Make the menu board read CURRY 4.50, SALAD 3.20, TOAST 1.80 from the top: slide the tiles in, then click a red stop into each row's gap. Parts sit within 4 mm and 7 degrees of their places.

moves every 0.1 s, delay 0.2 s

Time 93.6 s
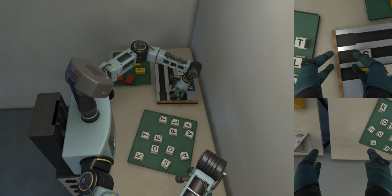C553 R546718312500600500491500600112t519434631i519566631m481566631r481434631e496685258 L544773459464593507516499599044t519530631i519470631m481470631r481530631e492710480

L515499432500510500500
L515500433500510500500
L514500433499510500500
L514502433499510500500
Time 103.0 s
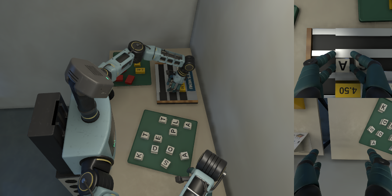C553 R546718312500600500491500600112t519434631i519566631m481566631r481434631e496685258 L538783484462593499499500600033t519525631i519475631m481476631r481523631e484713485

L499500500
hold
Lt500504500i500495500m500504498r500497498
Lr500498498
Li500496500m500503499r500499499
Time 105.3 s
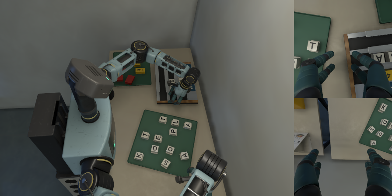C553 R546718312500600500491500600112t519434631i519566631m481566631r481434631e496686258 L538773449463593506514499599042t519529631i519471631m481472631r481529631e492711480

L497506450499506500500
L498508461499505500500e518502479
L498509472500504500500e513503483
L499507483500503500500e509501488
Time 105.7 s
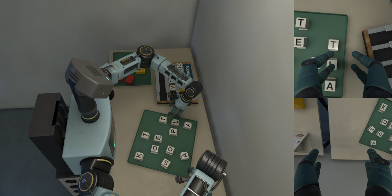C553 R546718311500600500491500600112t519434631i519566631m481566631r481434631e496686258 L538774430463593509522500598042t519529631i519471631m481472631r481529631e499713472

Le504503494
hold
L499500500
hold
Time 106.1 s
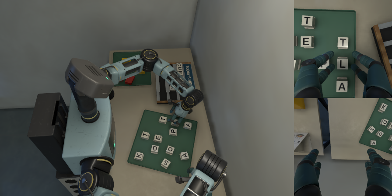C553 R546718311500600500491500600112t519434631i519566631m481566631r481434631e496686258 L538777424464593510525499597042t519529631i519471631m481472631r481529631e501713469

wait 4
L499500501
hold
hold
L499507500
L499514500
L499519500
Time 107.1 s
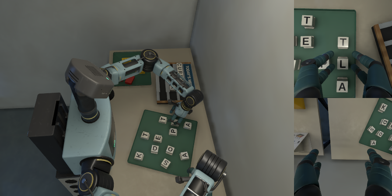C553 R546718311500600500491500600112t519434631i519566631m481566631r481434631e496686258 L538777424464593510525500597042t519529631i519471631m481472631r481529631e501713469

L499519501
L499516501
L499511501
L499506500
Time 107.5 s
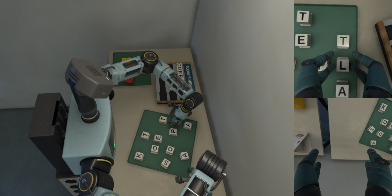C553 R546718311500600500491500600112t519434631i519566631m481566631r481434631e496686258 L538784424463592510525500597042t519529631i519471631m481472631r481529631e501716469

hold
hold
hold
Lt500495500i500505500m500505500r500495500
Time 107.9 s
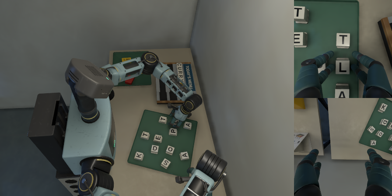C553 R546718311500600500491500600112t519434631i519566631m481566631r481434631e496686258 L538785424464593510525500597042t519529631i519471631m481472631r481529631e502717468

hold
Lt500494500i500505500m500505500r500495500
Lt500496500i500505500m500505500r500495500
Lt500497499i500504499m500505499r500495499
Lt500495498i500508498m500510497r500490497
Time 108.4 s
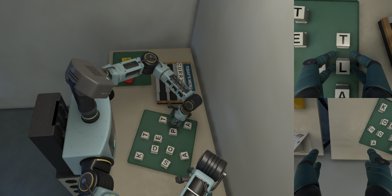C553 R546718311500600500491500600112t519434631i519566631m481566631r481434631e496686258 L538785424464593510525500597032t519523631i519476631m481475631r481525631e502717468

L499498501i500507498m500510497r500490497
L499489501r500490497
L499479501500499500500
L500473502500492500500
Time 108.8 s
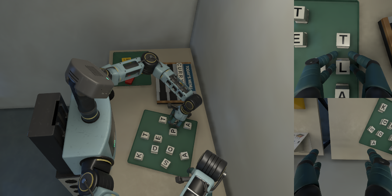C553 R546718311500600500491500600112t519434631i519566631m481566631r481434631e496686258 L538785424464593510525500597019t519518630i519483629m481476631r481524631e501717469

L500473505499484500500t500503502i500495502m500503500r500497500
L501478510500473500500e491490513
L501483515500464500500m500504500r500496500
L502488519500458500500m500505499r500495499
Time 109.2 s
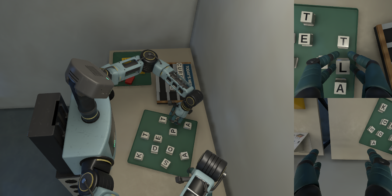C553 R546718311500600500491500600112t519434631i519566631m481566631r481434631e496685258 L538776426463593504509500600023t519520631i519481630m481476632r481524632e499714472

L502493522499456500500m500506499r500494499
L502497524499456500500m500507499r500493499
L503498525500456500500
L502499525500455501500m500508498r500492498
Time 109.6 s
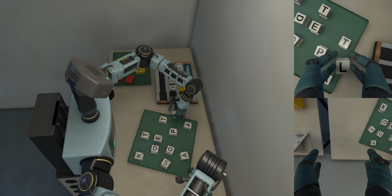C553 R546718312500600500491500600112t519434631i519566631m481566631r481434631e496685258 L539773431465593487466500594026t519521631i519479631m481476632r481524632e492713479

L502499524500455500500e472495521
L502499524500455500500m500509498r500491498
L502499524500456500500
L502499524500456500500m500510497r500490497
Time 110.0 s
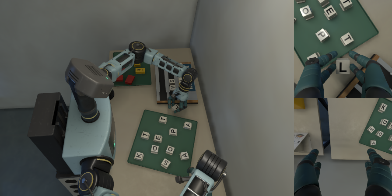C553 R546718312500600500491500600112t519434631i519566631m481566631r481434631e496685258 L540773439476593471423500564026t519521631i519479631m481476632r481524632e482712487

L501500523500456500500
L501500523500456500500m500511497
L501499523499456500500r500489497
L501499523499456500500m500512497
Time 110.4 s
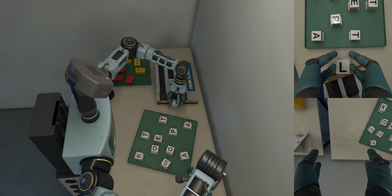C553 R546718312500600500491500600112t519434631i519566631m481566631r481434631e496685258 L541773447494593463401500516026t519521631i519479631m481476632r481524632e471711492

L502499522500455499500r500488496
L502499522500455500500m500512496
L502499521500455500500m500513496r500487496
L501499522500456500500
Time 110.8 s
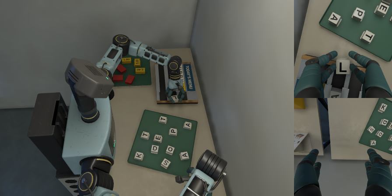C553 R546718312500600500491500600112t519434631i519566631m481566631r481434631e496685258 L543773455513593465407500464026t519521631i519479631m481476632r481524632e461709495

L502500521500456500500m500514496r500486496
L502501521500456500500
L502503520500455500500m500515495
L502506518500455500500r500485495
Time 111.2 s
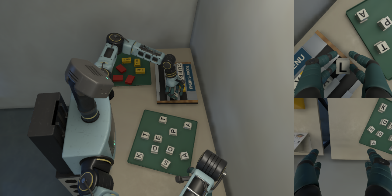C553 R546718312500600500491500600112t519434631i519566631m481566631r481434631e496685258 L544773464530593478442500418026t519521631i519479631m481477632r481523631e455708496

L502508515500457500500
L501509511500464499500m500516495r500484495
L500509507501474499500
L499507504501485500500r500483495
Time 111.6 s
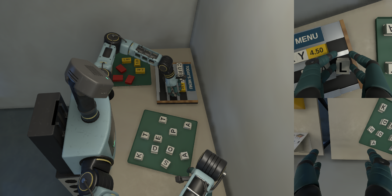C553 R546718312500600500491500600112t519434631i519566631m481566631r481434631e496685258 L545775469537593493484499401026t519521631i519479631m481477631r481523631e454709496

Lm500517495
L500500500500498500500m500517494
Lm500518494r500482494
hold
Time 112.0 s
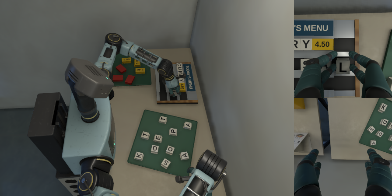C553 R546718312500600500491500600112t519434631i519566631m481566631r481434631e496685258 L545778471537593501502500400026t519521631i519479631m481477631r481523631e454709496

Lr500481494
Lm500519494
hold
Lr500480494
Lm500520493r500480493
Lr500479493
Lm500521493
hold
Lr500478493
Lm500522493
L499502499t500504500i500496500m500518493r500481493
L499508499r500482493
L499512499500499500500
L499512499m500518493
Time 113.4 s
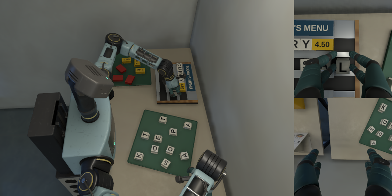C553 R546718312500600500491500600112t519434631i519566631m481566631r481434631e496685258 L545779471538593501502500400032t519524631i519476631m481477631r481523631e455709496

L498510500
L498508500m500517494r500483494
hold
L499503499
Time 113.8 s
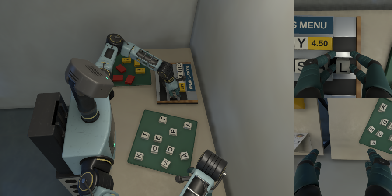C553 R546718312500600500491500600112t519434631i519566631m481566631r481434631e496685258 L545783471538593501503500400033t519525631i519475631m481477631r481523631e455710496

Lr500484494
Lm500516494
hold
hold
L499499506t500501500i500499500m500514495r500487495
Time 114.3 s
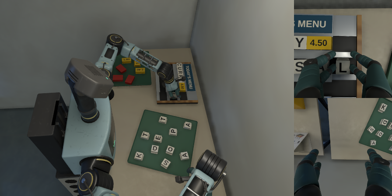C553 R546718312500600500491500600112t519434631i519566631m481566631r481434631e496685258 L545783471538593501503500400033t519525631i519475631m481476630r481523631e456710496

L500499513
L499499524m500513496r500487496
L499499532i500499500r500488496
L499499533m500512497
L499499528
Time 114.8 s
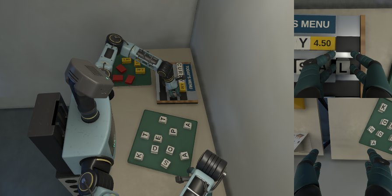C553 R546718312500600500491500600112t519434631i519566631m481566631r481434631e496685258 L545783476537593501503500400035t519526631i519475631m481477630r481524630e454710496

L499499518m500511497r500489497
hold
Lm500510498
Lr500490498
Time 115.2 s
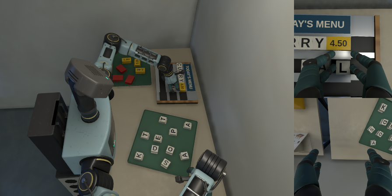C553 R546718312500600500491500600112t519434631i519566631m481566631r481434631e496685258 L545783485537593501503500400036t519526631i519474631m481477630r481524630e452709497

Lm500509498
Lr500491498
Lt500504500i500496500m500504499r500496499
Lm500503499r500497499
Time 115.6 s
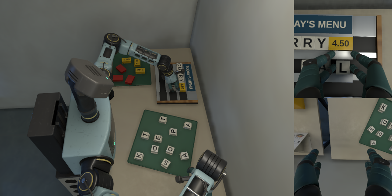C553 R546718312500600500491500600112t519434631i519566631m481566631r481434631e496685258 L545783485537593501503500400036t519526631i519474631m481476631r481524631e452709497

Lm500502499r500498499
Lm500501499r500499499
Lm500500499r500499499
Lt500501500m500499500r500500499
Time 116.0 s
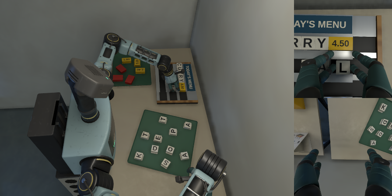C553 R546718312500600500491500600112t519434631i519566631m481566631r481434631e496685258 L545783485537593501503500400043t519529631i519470631m481475630r481525630e452709497

Lm500498500r500501500
Lm500498501r500502501
L499494500m500497501r500503501
L499483500m500496501r500504501
L499476496
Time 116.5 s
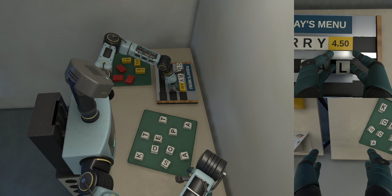C553 R546718312500600500491500600112t519434631i519566631m481566631r481434631e496685258 L545783485537593501503500400044t519530631i519470631m481474630r481527630e452709497

L501476490500502500500
L504481479500504500500
L507486467500506500500
L510490454500506500500
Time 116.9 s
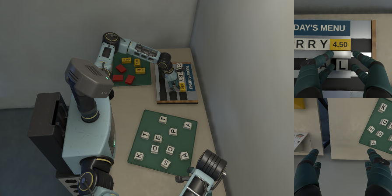C553 R546718312500600500491500600112t519434631i519566631m481566631r481434631e496685258 L546776482538593500501500400044t519530631i519470631m481470631r481530631e451708497

L513493444500507500500
L515496437500507500500
L515498433500507500500
L515499432500507500500e543509487
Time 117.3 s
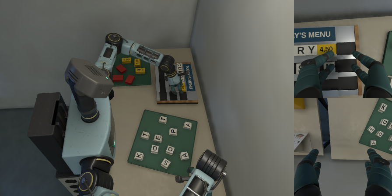C553 R546718312500600500491500600112t519434631i519566631m481566631r481434631e496685258 L550773465537593498493500400044t519530631i519470631m481470631r481530631e459710496

L515499432500507500500
L515500433500508500500
L515502433500508500500
L515504437499508499500
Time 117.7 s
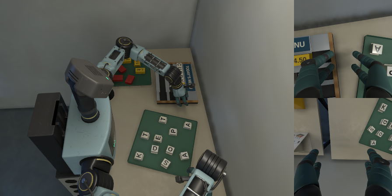C553 R546718312500600500491500600112t519434631i519566631m481566631r481434631e496685258 L555773445537593495486501401044t519530631i519470631m481470631r481530631e475714490

L513506444499507499500
L509507456499506499500e529505478
L506508469500505500500e521504483
L503506482
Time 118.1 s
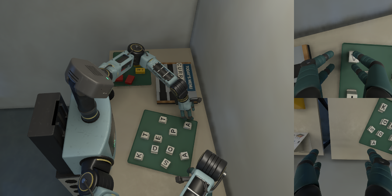C553 R546718311500600500491500600112t519434631i519566631m481566631r481434631e496685258 L561775424536593492478500403044t519530631i519470631m481470631r481530631e488718482

L501503491500502499500
L500501497
hold
hold
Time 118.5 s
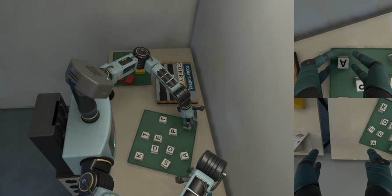C553 R546718311500600500491500600112t519434631i519566631m481566631r481434631e496686258 L562777417536593491474500403044t519530631i519470631m481470631r481530631e491718479

hold
hold
L499500501
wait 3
L499507501
L499514500
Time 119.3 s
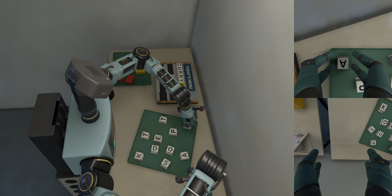C553 R546718312500600500491500600112t519434631i519566631m481566631r481434631e496686258 L562777417537593490474500404044t519530631i519470631m481470631r481530631e491718479

L499519500
L499519500
L499515500
L498511500
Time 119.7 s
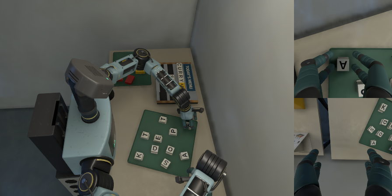C553 R546718312500600500491500600112t519434631i519566631m481566631r481434631e496686258 L562782418536593491474500404044t519530631i519470631m481470631r481530631e491720479

hold
L499502500
hold
hold
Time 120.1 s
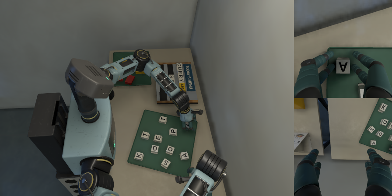C553 R546718312500600500491500600112t519434631i519566631m481566631r481434631e496686258 L562785418536593490474500404044t519530631i519470631m481470631r481530631e491722479

hold
Lt500494500i500505500m500505500r500495500
hold
Lt500494500i500505500m500505500r500495500
Lt500495500i500505500m500505500r500495500
Lt500498499i500503499m500503499r500497499
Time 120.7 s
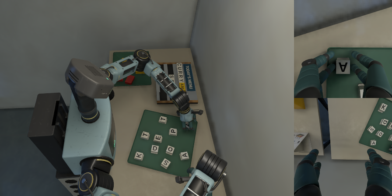C553 R546718312500600500491500600112t519434631i519566631m481566631r481434631e496686258 L562785417537593490474500404035t519525631i519474631m481474631r481526631e491722478

Lt500496498i500507498m500508498r500493498
Lt500495498i500508497m500510497r500490497
Li500507498
hold
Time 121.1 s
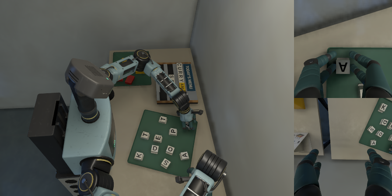C553 R546718312500600500491500600112t519434631i519566631m481566631r481434631e496686258 L562785417537593490474500404025t519521630i519479630m481476631r481524631e491722478

hold
L499494500
L499483501
L498475503499504500500
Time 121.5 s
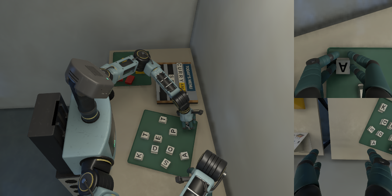C553 R546718312500600500491500600112t519434631i519566631m481566631r481434631e496686258 L562785417536593490474500404017t519517629i519485628m481476631r481524631e491722479

L497472506500511500500
L494476510500521500500
L493480516500532500500e484488515
L490486523500539500500e480488517
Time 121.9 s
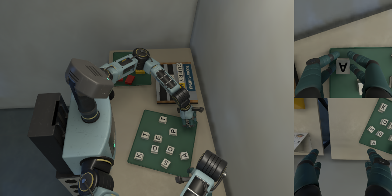C553 R546718311500600500491500600112t519434631i519566631m481566631r481434631e496686258 L562778418536593488467500406017t519517629i519485628m481476631r481524631e489718481

L488491528500543500500
L487495531500544500500
L487498532500544500500
L486499533499544501500
